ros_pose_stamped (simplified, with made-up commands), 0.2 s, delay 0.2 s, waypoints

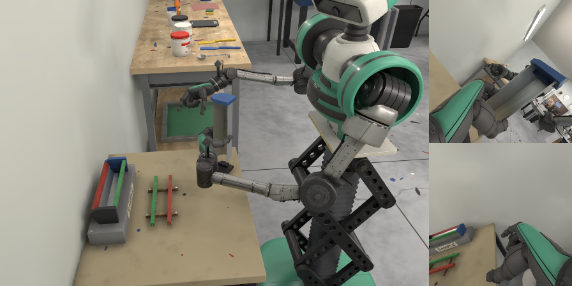R 491 -274 141, 34 75 -56, 91 -42 -1, 57, tips 14 -2 125, 15 95 126, 6 44 74, -10 40 66, -22 39 59. L 385 -69 154, -75 -66 -2, -66 75 -6, 43, tips 9 -17 123, 18 -75 125, 4 -75 125, -12 -76 122, -29 -79 109. Base. Camera 498 999 813, -7 -84 -55, -100 9 -2
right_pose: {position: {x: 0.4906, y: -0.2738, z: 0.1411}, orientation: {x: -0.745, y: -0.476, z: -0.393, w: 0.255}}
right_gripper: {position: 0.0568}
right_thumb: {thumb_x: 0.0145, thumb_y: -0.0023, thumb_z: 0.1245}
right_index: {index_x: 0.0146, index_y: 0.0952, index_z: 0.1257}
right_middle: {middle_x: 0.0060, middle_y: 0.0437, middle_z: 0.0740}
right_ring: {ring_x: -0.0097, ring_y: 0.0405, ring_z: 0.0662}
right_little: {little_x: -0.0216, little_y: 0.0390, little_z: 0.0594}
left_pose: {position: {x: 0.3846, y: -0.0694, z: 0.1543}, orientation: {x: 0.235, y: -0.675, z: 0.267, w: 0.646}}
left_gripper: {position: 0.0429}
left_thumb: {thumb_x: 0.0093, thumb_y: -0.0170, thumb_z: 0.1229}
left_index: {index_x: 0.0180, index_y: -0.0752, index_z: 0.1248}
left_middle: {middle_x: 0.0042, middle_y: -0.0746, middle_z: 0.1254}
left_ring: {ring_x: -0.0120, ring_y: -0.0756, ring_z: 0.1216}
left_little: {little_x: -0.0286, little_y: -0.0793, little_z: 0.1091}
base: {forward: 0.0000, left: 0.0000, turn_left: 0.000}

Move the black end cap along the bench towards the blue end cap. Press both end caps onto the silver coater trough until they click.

right_pose: {position: {x: 0.4909, y: -0.2735, z: 0.1406}, orientation: {x: -0.745, y: -0.476, z: -0.393, w: 0.255}}
right_gripper: {position: 0.0562}
right_thumb: {thumb_x: 0.0145, thumb_y: -0.0022, thumb_z: 0.1245}
right_index: {index_x: 0.0147, index_y: 0.0954, index_z: 0.1256}
right_middle: {middle_x: 0.0060, middle_y: 0.0437, middle_z: 0.0741}
right_ring: {ring_x: -0.0097, ring_y: 0.0405, ring_z: 0.0663}
right_little: {little_x: -0.0210, little_y: 0.0392, little_z: 0.0596}
left_pose: {position: {x: 0.3837, y: -0.0689, z: 0.1461}, orientation: {x: 0.236, y: -0.677, z: 0.267, w: 0.644}}
left_gripper: {position: 0.0284}
left_thumb: {thumb_x: 0.0151, thumb_y: -0.0690, thumb_z: 0.1008}
left_index: {index_x: 0.0197, index_y: -0.0444, index_z: 0.1148}
left_middle: {middle_x: 0.0046, middle_y: -0.0566, middle_z: 0.1194}
left_ring: {ring_x: -0.0118, ring_y: -0.0674, ring_z: 0.1196}
left_little: {little_x: -0.0286, little_y: -0.0752, little_z: 0.1092}
base: {forward: 0.0005, left: 0.0002, turn_left: 0.000}
